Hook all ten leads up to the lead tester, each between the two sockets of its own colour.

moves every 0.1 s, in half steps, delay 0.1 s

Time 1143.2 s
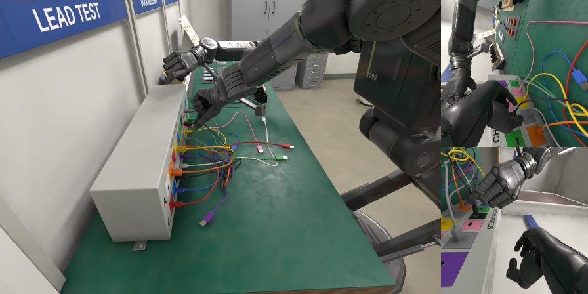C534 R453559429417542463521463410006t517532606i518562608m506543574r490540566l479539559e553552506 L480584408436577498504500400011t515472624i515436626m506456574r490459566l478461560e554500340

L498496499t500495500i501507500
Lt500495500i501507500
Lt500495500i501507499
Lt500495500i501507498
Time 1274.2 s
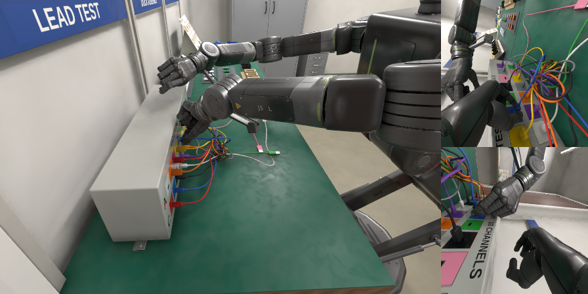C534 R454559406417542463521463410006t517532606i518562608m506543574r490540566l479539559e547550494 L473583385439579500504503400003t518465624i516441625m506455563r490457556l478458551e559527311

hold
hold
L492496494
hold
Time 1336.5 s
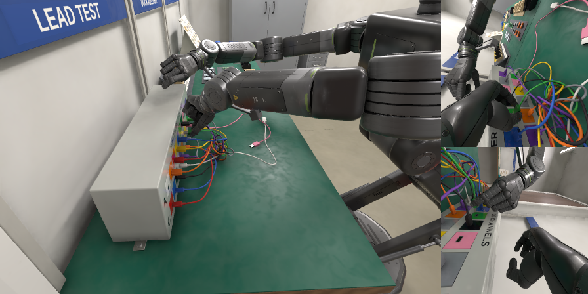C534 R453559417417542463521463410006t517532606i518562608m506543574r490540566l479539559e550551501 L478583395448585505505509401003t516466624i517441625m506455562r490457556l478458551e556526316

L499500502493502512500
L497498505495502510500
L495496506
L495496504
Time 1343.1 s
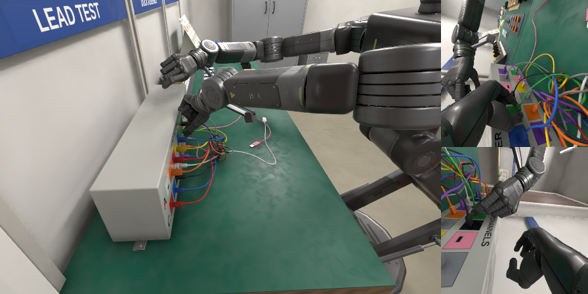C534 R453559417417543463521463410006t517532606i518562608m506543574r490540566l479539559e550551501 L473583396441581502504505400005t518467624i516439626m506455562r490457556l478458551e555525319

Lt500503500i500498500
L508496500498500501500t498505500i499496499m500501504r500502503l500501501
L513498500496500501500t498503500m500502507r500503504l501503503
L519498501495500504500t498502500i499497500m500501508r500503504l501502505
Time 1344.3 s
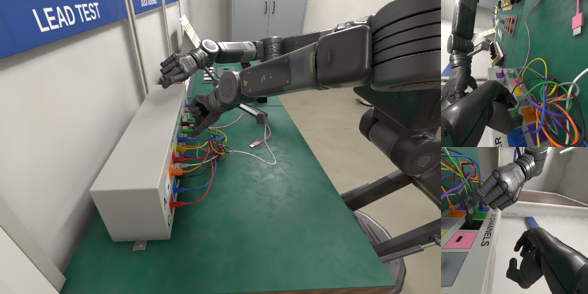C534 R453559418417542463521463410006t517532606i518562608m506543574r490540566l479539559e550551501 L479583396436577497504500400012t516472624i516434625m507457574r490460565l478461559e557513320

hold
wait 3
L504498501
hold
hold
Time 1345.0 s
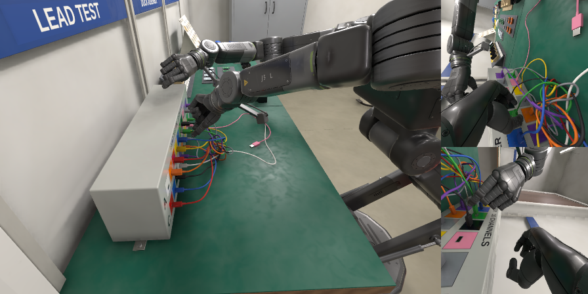C534 R453559417417542463521463410006t517532606i518562608m506543574r490540566l479539559e550551501 L479583396436577497504500400012t516472624i516434625m507457574r490460566l479461560e557513320

hold
L502498499t500496500i500505500
L499498498
Li500505500
Lt499497500i500505500
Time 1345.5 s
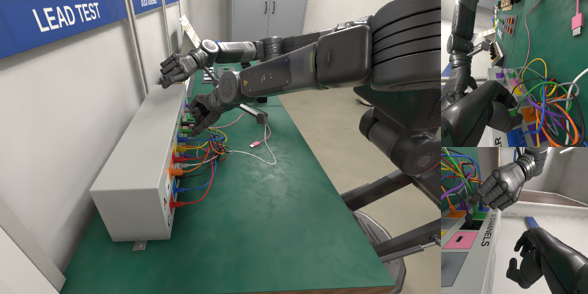C534 R453559418417542463521463410006t517532606i518562608m506543574r490540566l479539559e550551501 L479583396436577497504500400007t516469624i516438626m507457574r490460566l479461560e557513320

Li500505500
Lt500497500i501506500
Lt500497500i501506500
Lt500497501i501506500
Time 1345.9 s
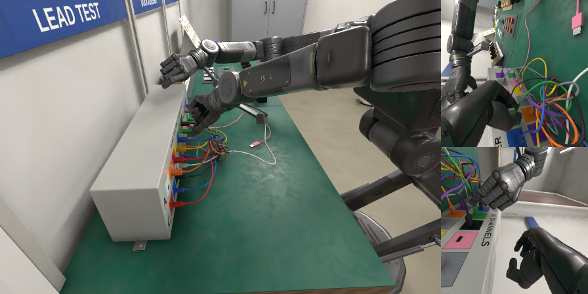C534 R453559418417542463521463410006t517532606i518562608m506543574r490540566l479539559e550551501 L479583396436577497504500400001t515466624i516444626m507457574r490460566l479461560e557513320

L500498500t500497500i501506499
L496498499t500496500i501506498
L491498498t500495500i501506498
L489498497t500495500i500501500
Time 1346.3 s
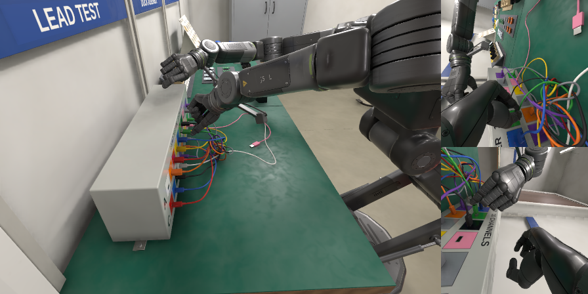C534 R453559418417542463521463410006t517532606i518562608m506543574r490540566l479539559e550551501 L479583396436577497504500400000t515463625i517448626m506457574r490460566l479461560e556514320

L486498496t500494498i500505498l500500499
L486496496t500486495i502514495m500500498r500499498l500500498
L485496498t501479491i504522490m500500497r500500497l500500497
L482496497t501478491i504522490m500500497r500500497
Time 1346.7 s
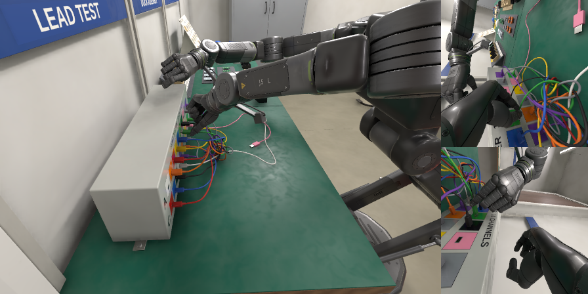C534 R454559417417542463521463410006t517532606i518562608m506543574r490540566l479539559e550551501 L478584396437577497504500400000t517463625i517449626m506457573r490459565l479461558e556516320

L482496495m500500497r500500497l501499497
L483496491m500500497r500500497
L483498493m500500497r500500497l501499498
L482498495m500500497r500500497l500500498
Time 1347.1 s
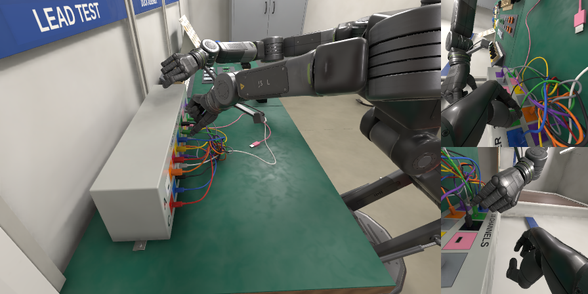C534 R454559418417542463521463410006t517532606i518562608m506543574r490540566l479539559e550551501 L477584396437578497504500400000t517463625i517451625m507457569r490460561l479460555e556517320

L482498497m500500497l500500498
L481498499m500500497r500499497l500500498
L481496499
L482494497t500477491m500499498l500499498
L483494493501500504500
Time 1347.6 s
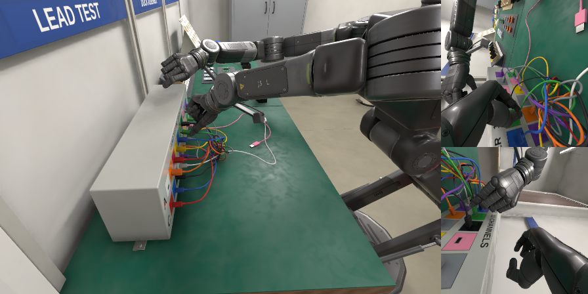C534 R454559417417542463521463410006t517532606i518562608m506543574r490540566l479539559e550551501 L477584397437578497504499400000t517463625i518451625m507456565r490459557l479460552e555518320

L483494491r500499499
L483496493
L482496495
Lm500499499r499499499l500499500
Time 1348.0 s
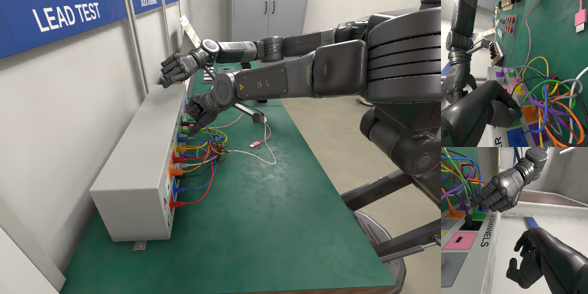C534 R454559418417542463521463410006t517532606i518562608m506543574r490540566l479539559e550551501 L477584397437578498503500400000t517463625i518451625m507455563r490458556l478459551e555518320

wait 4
L486496496
L489496497
L491496498
L494496500
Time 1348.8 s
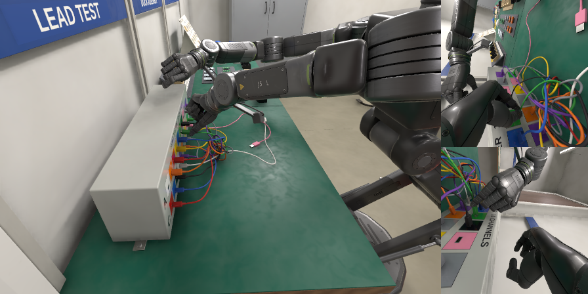C534 R454559418417542463521463410006t517532606i518562608m506543574r490540566l479539559e550551501 L477584397437577498504500400000t517463625i517451625m507454563r490457556l478458551e555518320

L492496500
L489494499
L487494500
L485494498
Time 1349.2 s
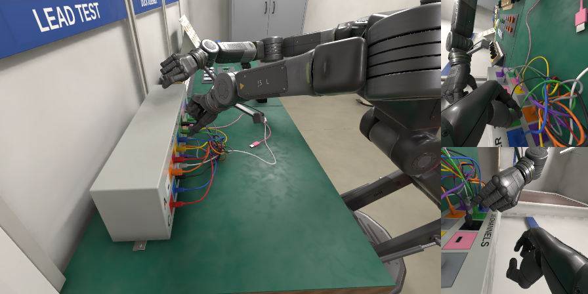C534 R453559417417542463521463410006t517532606i518562608m506543574r490540566l479539559e550551501 L477584397437577497504500400000t517463625i517451625m507455563r490457556l478458551e555517320

L483496499
R500498500
L483496499
hold
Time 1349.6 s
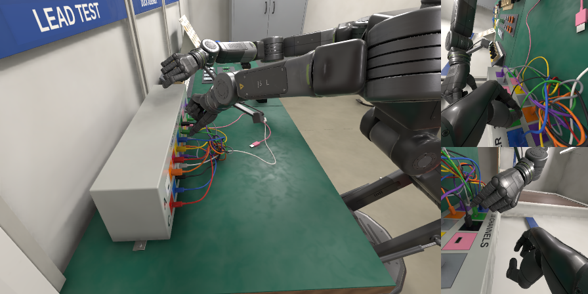C534 R454559417417542463521463410006t517532606i518562608m506543574r490540566l479539559e550551501 L477584397437578497504500400000t517463625i517451625m507455563r490457556l478458551e555518320

hold
L482496497
hold
hold
L480494498
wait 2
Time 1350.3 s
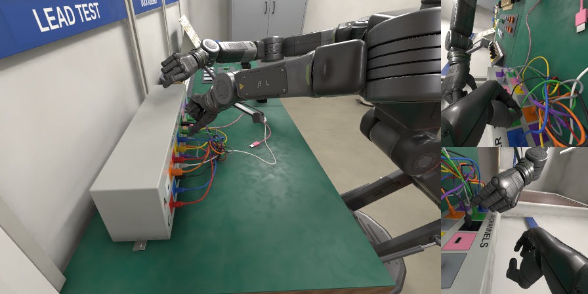C534 R454559417417542463521463410006t517532606i518562608m506543574r490540566l479539559e550551501 L477584397437578497504500400000t517463625i518451625m507455563r490457556l478458551e555518320

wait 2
L485494498e499496504
L489494499
L489492499
hold
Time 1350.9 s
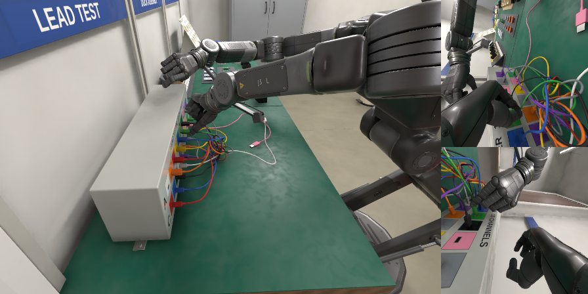C534 R454559417417542463521463410006t517532606i518562608m506543574r490540566l479539559e550551501 L477583397437577497504500400000t517463625i518451625m507455563r490457556l478458551e555517321

hold
L485492500
L484492501
L482492501
L482494501
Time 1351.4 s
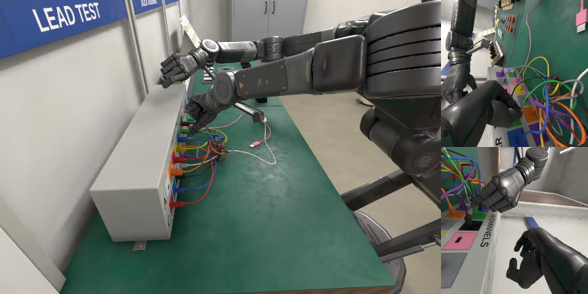C534 R454559417417542463521463410006t517532606i518562608m506543574r490540566l479539559e550551500 L477583397437578497504500400000t518463625i518451625m507455563r490457556l478458551e555517321

hold
L483496499
L484496496
L490496495
